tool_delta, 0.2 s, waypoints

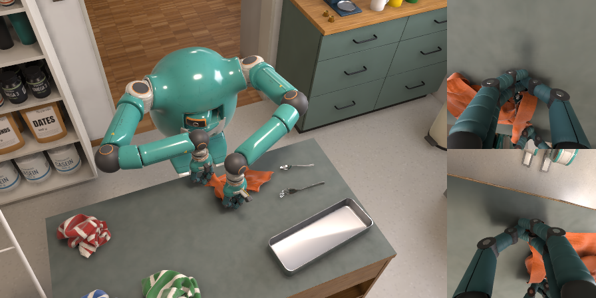R -90 1226 905, 0 100 1, 81 -1 59, 0, tips 0 -3 144, 12 3 145, -12 1 146. L 31 1222 795, 0 100 1, -81 0 -59, 0, tips 0 7 144, 12 2 144, -12 0 145. Base. Camera 2101, -1 76 66, 100 1 0

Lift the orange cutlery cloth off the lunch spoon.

R499499502500500500501t500509495i500494497m500491496 L506498502t500490495i500505498m500505497 B500500500
